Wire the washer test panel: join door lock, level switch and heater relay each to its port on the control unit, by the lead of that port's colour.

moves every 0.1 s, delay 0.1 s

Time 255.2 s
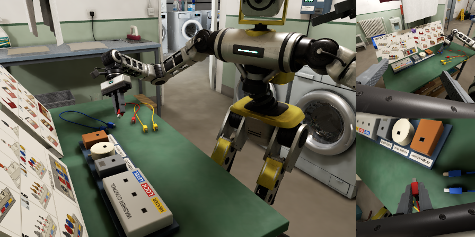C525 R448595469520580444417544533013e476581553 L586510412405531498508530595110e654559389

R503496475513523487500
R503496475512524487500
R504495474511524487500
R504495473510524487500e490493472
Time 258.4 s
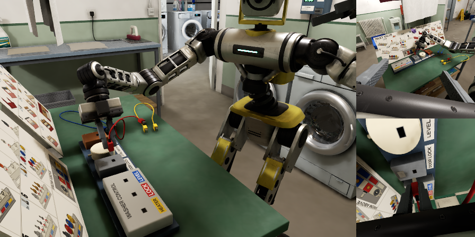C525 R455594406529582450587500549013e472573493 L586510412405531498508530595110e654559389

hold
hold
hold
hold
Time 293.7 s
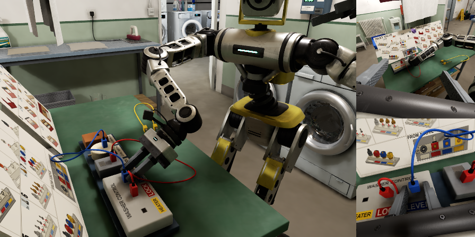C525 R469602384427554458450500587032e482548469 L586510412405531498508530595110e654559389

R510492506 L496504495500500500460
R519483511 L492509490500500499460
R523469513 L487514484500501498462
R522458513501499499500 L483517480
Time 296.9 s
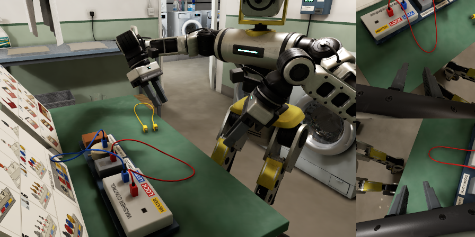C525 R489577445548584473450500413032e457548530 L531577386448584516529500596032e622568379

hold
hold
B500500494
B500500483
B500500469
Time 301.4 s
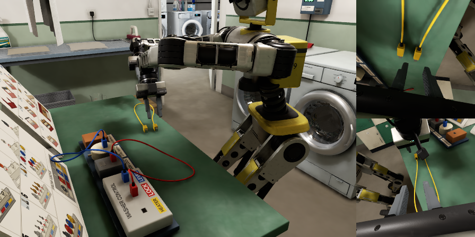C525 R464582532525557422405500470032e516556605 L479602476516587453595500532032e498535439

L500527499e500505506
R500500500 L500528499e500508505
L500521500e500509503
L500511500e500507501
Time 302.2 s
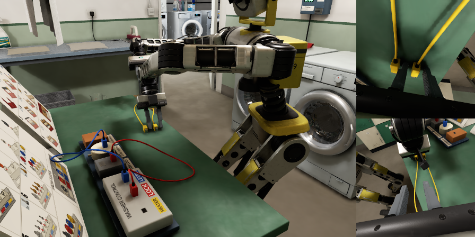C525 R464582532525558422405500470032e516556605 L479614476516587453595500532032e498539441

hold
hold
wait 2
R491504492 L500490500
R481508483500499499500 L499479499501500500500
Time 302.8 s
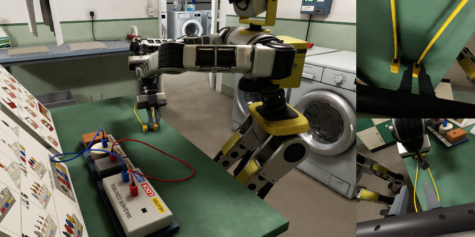C525 R464582532525558422405500470032e516556606 L479613476516587453595500532013e498539441

R472513473 L496471496504500501500
R469517466 L494470493509499503500
R473520459 L491478489514497505500
R482521455500500501500 L487489487518496506500
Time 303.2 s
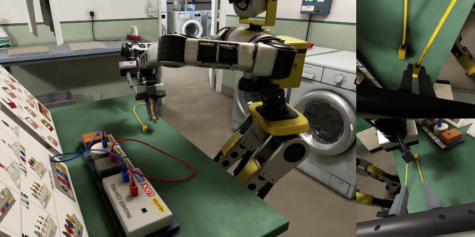C525 R454588522526557422405501468032e505559594 L478603475514590458595500532013e499532434

R497521453 L484493486520496507500
R510521453500500500500 L483490486521496508500
R521518455 L481486486521496508500
R527516459500499500500e501509494 L480483486520496508500
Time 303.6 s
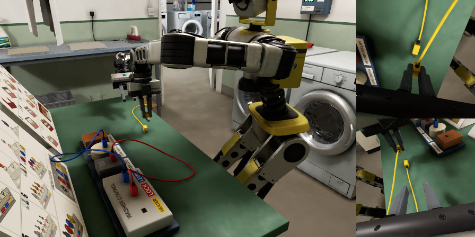C525 R451596502527557422405501468032e499564582 L472598469506599486593500538013e503530414

R528513464 L479480485520496509500
R526511470 L479478485519496509500
R521508478 L482480487516497507500
R514505486 L486484490512498506500
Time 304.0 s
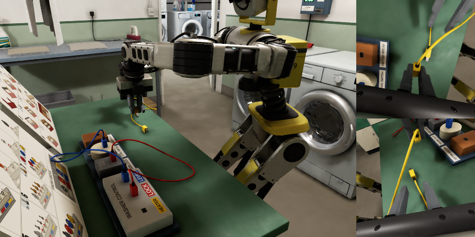C525 R463602487528557423406501467032e500568579 L463590462493599515590500543013e511531397

R506503493 L492491494507499504500
R502501498
hold
L500500500
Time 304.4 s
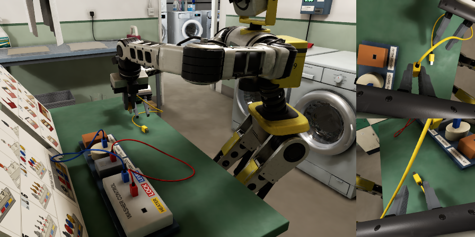C525 R467604483528557423406501467032e500569579 L459585460487595527590500544013e515532391

L500500500
R500501497500497500500
R500503492500492501500
R501504487500487501500
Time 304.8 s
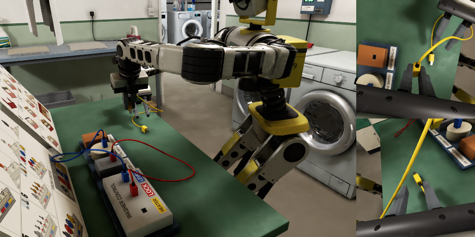C525 R467604482530557423407501464032e500569578 L459585460487595527590500545013e515532392

R502505486500485500500
R503507485500486500500
R504511485500488501500
R505514486501491501500
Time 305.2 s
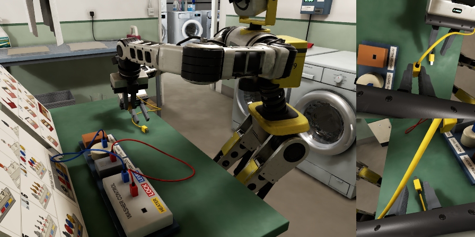C525 R468607476544557431416500446032e495570566 L459585460487595526590500545013e515532392

R505516489
R504513493
R502508497
hold
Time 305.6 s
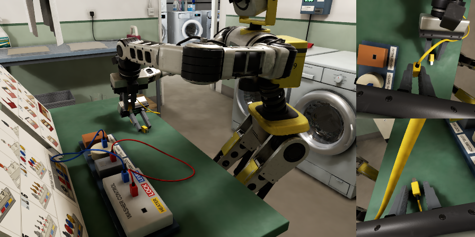C525 R470612472548558434419500441032e494571558 L459585460487595527590500545013e515532392

hold
R500500501500500500468
hold
hold
hold
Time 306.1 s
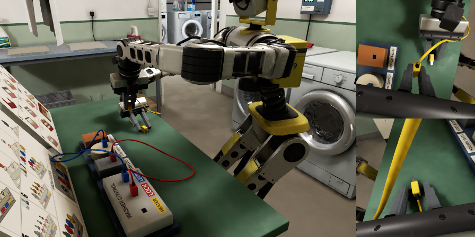C525 R470613472548558434419500441032e495572558 L459585460487595527590500545013e515532392

hold
hold
hold
hold
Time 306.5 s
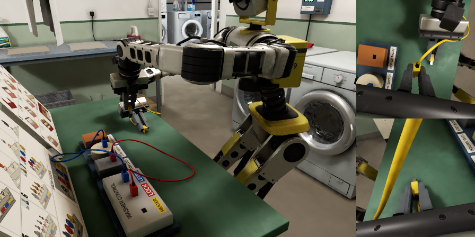C525 R470613472548558434419500441013e495572558 L459585460487595527590500545013e515532392

hold
hold
R500486500 L501496493504500500500
R500472499501502499500 L502492485509501501500
R497466497506508496500 L503488477515501503500
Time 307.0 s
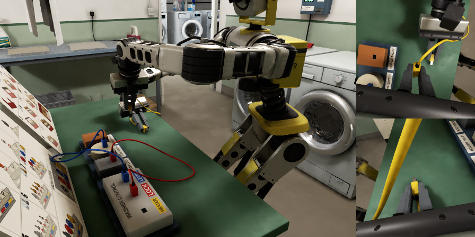C525 R470611472548558434419500441013e494571559 L459585459487595528590499544013e516532390

R494471496511515493500 L503486472518502504500
R493480494513520490500 L503484469519503504500
R492489494514522489500 L504483468520503504500
R491493494513524488500 L504484468520503504500
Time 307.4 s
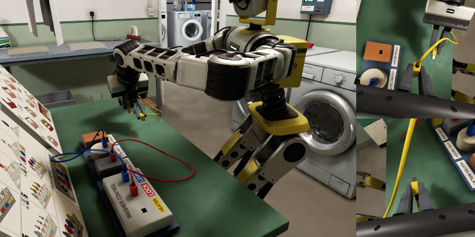C525 R468599470541563434410515459013e492564562 L461579447483585551591494541013e529537378

R492493494513525487500 L505484467519504504500
R493494494512525487500 L507486467517505505500
R492493494511525487500 L509489465516506506500
R492493495510525486500 L511493465515508507500e519506492
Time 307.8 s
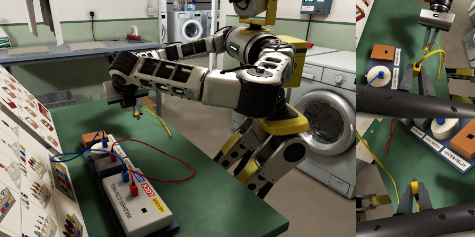C525 R464596468529569434407536497013e491558562 L463572433482566573594489533013e541543371

R493494495509524485500 L514496465514509507500e515504494
R494494494508524484500e497485497 L516500465512508506500
R494494494508525484500 L517502465510507505500
R493493495508525484500 L517504465507504504500
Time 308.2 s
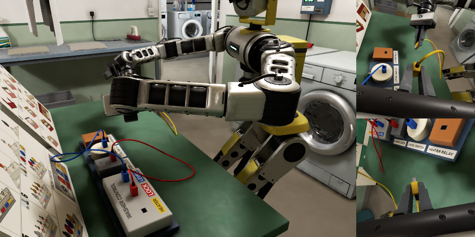C525 R461593465521573435423553534013e489552561 L469570418485548587598493520013e549545368

R494494496508524483500 L518504465504502503500
R494494496507524482500 L517504465502498502500
R495494495507523482500 L517505465501496501500
R495494495507523482500 L517505464499494501500
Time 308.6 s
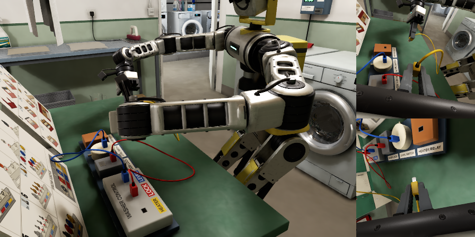C525 R459591463517576437456563564013e488547559 L476572403485540590598497518013e556546366

R496494495508523482500 L516504463498492500500
R495494496508523482500 L516504463497490500500
R495494496507523481500 L516505464496490499500
R496495496507523481500 L516506464496490499500
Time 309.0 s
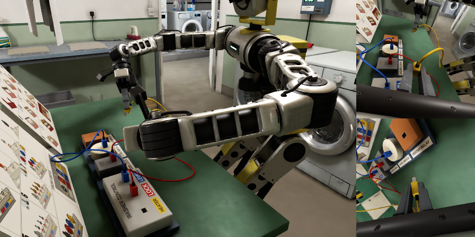C525 R457588461517578440497561579013e487543554 L483574387475542587596498529013e565544364

R496495496508522481500 L516506463496490499500
R496494496509522481500 L515509463497490499500
R496494496509522481500 L513513466497491499500
R496494496509522482500 L508519473497493500500
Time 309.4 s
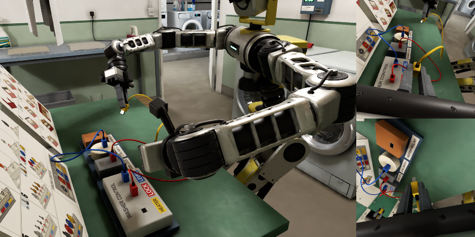C525 R455586459520580444540546579013e487539548 L490577371463547580590499543013e573542364

R497495497509522481500 L503524481498495500500
R497495496509522481500 L498526490499497499500
R496495496509521482500 L495525496
R497495497508517485500 L495519499
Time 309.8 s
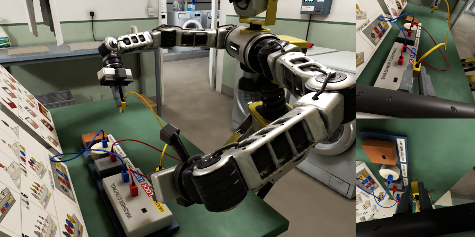C525 R453583458525581447573519565013e488537540 L492586363457549575586499550013e572543364

R499497498505512488500 L497512500
R500498498503507494500 L498506500
R500499499501503498500
hold
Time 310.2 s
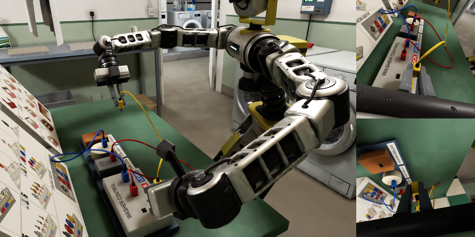C525 R453582457529581449586500550013e489536534 L491592362457550575586499550013e569545364

hold
L494502497500500501500
L487505494
L483507493500500501500
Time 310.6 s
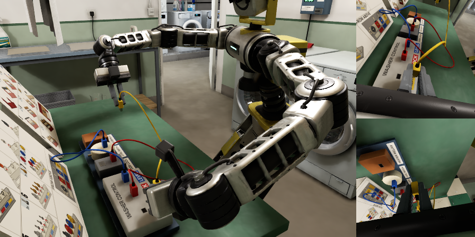C525 R453582456529581449587500550013e489536534 L490592362456550575586500550013e568546364

L485507493
L490507495
L494508497
L497507498
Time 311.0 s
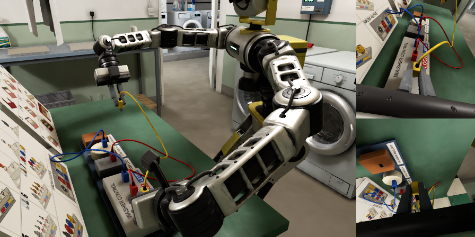C525 R453582456529581449587500550013e489536534 L484595359456549575586500550013e559550366

L499507499
L500507500
L500508500
L500508500
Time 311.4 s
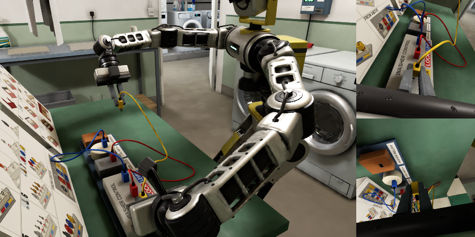C525 R453582456529581449587500550013e489536534 L483598359456549575586500550013e557552366

L500508500
hold
hold
hold
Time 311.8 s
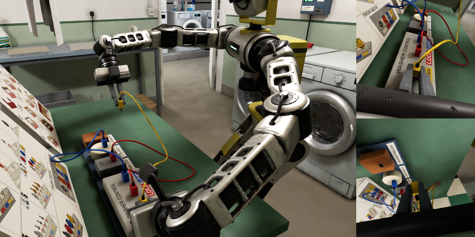C525 R453582457529581449587500550013e489536534 L483600359456549575586501550013e556553367

L500508501e499498501
L500511501
L500514500
L500516500
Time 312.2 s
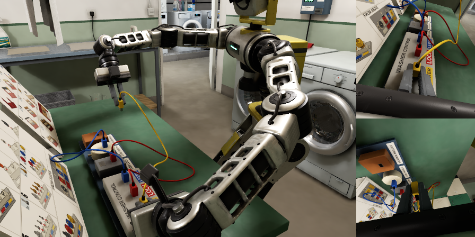C525 R453582457529581449587500550013e489536534 L483601359455548575586501551013e555553367

hold
R499501499
L500506501
L500500501
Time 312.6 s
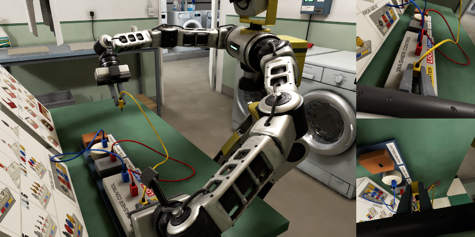C525 R453582457529581449587500550013e489536534 L483602359455547576586501550013e554554367

L500499501
hold
hold
hold
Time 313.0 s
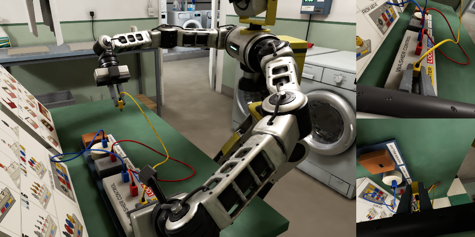C525 R453582456529581449587500550013e489536534 L483602359456549575586501550013e555553367

L500499500500500500519
hold
hold
hold
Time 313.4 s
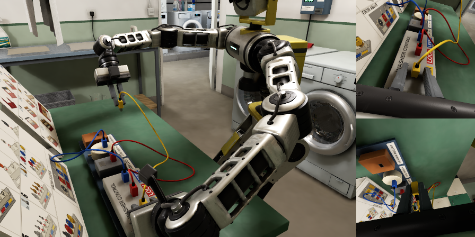C525 R453582456529581449587500550013e489536534 L483602359456549575586501550032e555552367

L501499499
L506493493
L511485487
L519474488
L526466494
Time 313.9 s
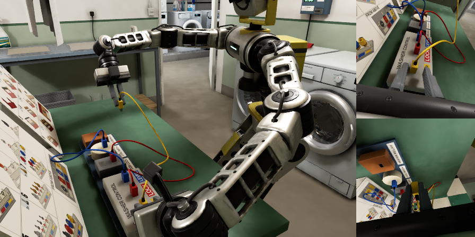C525 R453582456529581449587500550013e489536534 L486597355456549575586500551032e556551366

L529462503
L528463511
L523469512
L517477510
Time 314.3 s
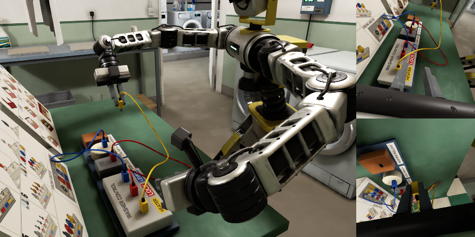C525 R453582457529581449587500550013e489536534 L498582357456550575586501551032e573542364

L509488505
L503496502
hold
hold
hold
